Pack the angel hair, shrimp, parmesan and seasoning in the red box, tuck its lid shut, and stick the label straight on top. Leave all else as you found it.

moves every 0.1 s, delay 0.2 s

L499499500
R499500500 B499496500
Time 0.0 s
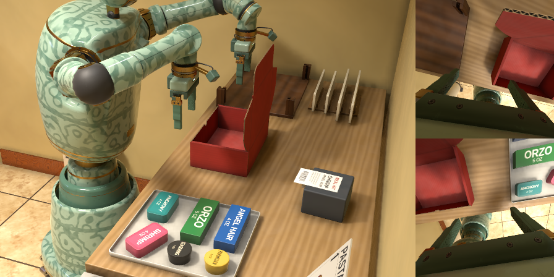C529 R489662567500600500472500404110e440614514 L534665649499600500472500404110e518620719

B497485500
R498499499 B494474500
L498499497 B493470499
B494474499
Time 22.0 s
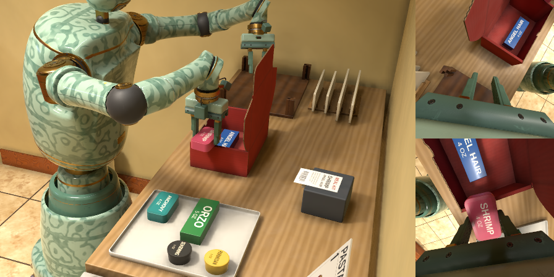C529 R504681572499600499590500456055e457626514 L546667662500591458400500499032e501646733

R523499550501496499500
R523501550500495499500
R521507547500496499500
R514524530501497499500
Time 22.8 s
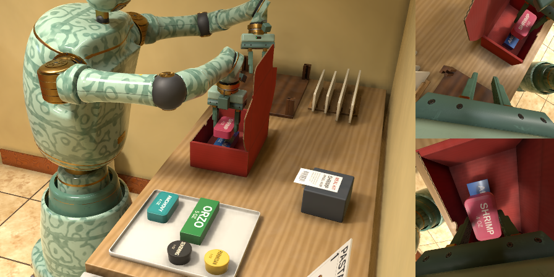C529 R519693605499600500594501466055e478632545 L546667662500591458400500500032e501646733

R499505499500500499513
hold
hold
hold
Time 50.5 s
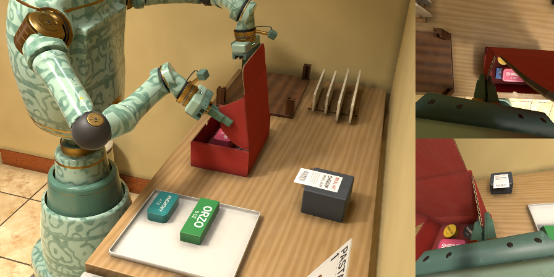C529 R520668570584552481480497402002e435648520 L536661634515599495453502412002e505608705

R492512507498509486500 L485512499492491488500
R490514506497506484500 L485515501492494486500
R489516505495501484500 L486517504494499485500
R489516503493498486500e492504498 L488518506496503485500
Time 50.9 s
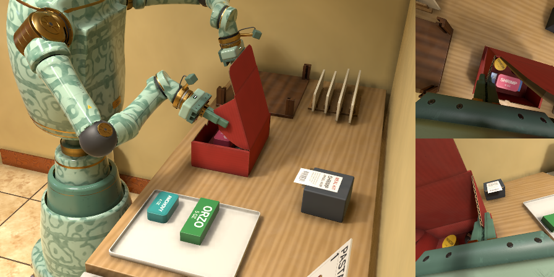C529 R518671574587534464461502408002e435658530 L531665632533594489472498404002e504611710

R490515501493495488500 L490517506498505486500
R492513500494495491500 L493513505499506489500
R495509500496497496500 L496508503500504494500
hold
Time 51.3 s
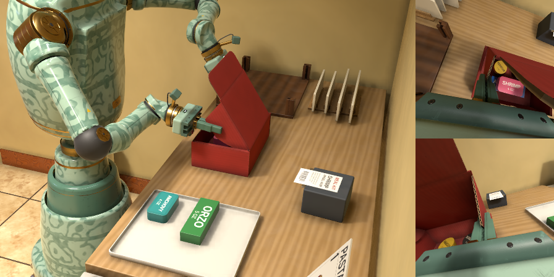C529 R514676575593508464464501407002e431661530 L526673634554582481470498405002e501619716

hold
L499500499501501501524
hold
hold
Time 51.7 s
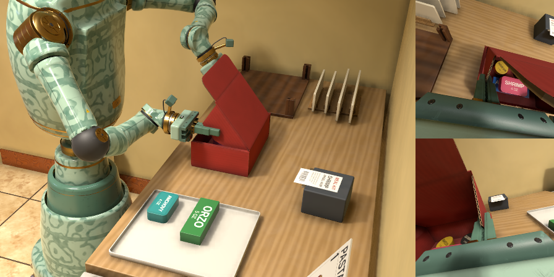C529 R513677575594502466466499406002e431661529 L525674635559578479467500406002e500621718

L500500501500500501500
L499498502
L492488507501503501500
L487479513503508502504
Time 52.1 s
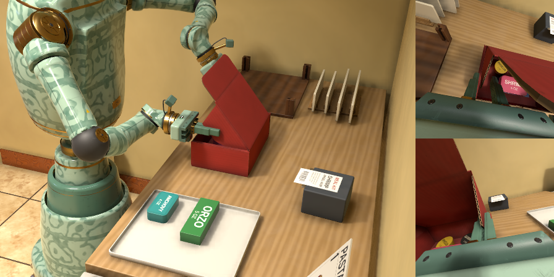C529 R513677575594501466466499406002e431661529 L525675635558579479466500406026e500621718

L490480518506512502500
L497487521507515503504
R499504500 L503493521508517504500
L505495520508518504503
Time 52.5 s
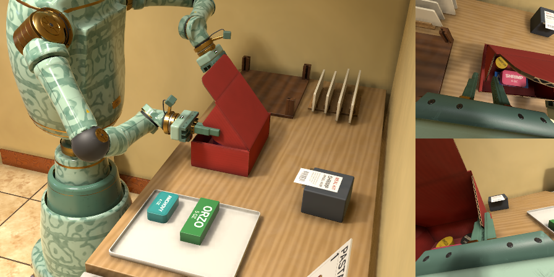C529 R513677575594501466466499406002e431661529 L521668640554581477457503410030e498617724

L506496519508517503500
L506494518508517503504
L506492514508517504500
L508489510508517504504
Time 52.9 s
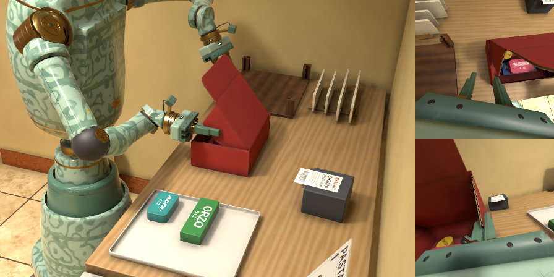C529 R513677575594501466466499406002e430661529 L523666648544586474435510424037e492613735

L509486504508518504500
L510483499508518503503
L511480495508517503500
L511478492508517503504
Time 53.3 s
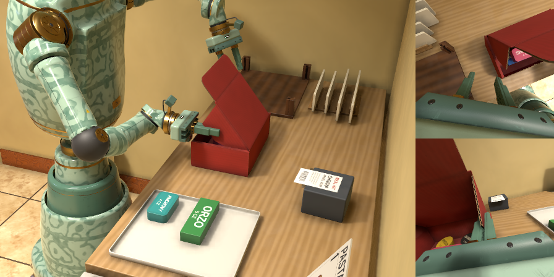C529 R513677575594501466466499406002e430661529 L526662653532591474418513445045e491609737

L511477491508517504500
L511477491508517504503
L511477490508517503500
L511478489508517503500
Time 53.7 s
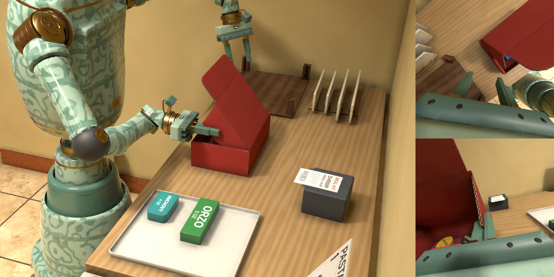C529 R513677575594501466466499406002e430661529 L531653650521595478406513469052e495604730

L508480485508517503500
L504484479507517503503
L497490469507516503500
L490497459507515503500
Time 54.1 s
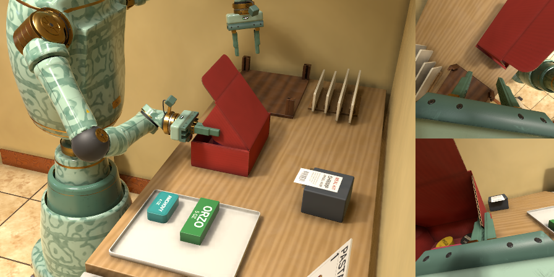C529 R513677575594501466466499406002e430661529 L536644645511598485401510496055e500598719

L485502452507515503500
L483504451506514502500
L484505456505512502500
L487504464504510501500
